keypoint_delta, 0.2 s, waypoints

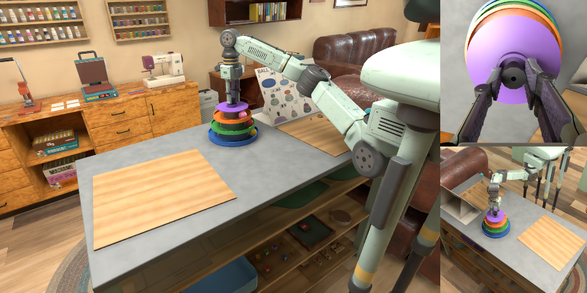R 34 337 1043, 0 100 0, 63 0 78, 30. Base. Camera 521, -3 48 87, 100 6 0

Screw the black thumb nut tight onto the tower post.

R500500500517500525484500476 B500500500
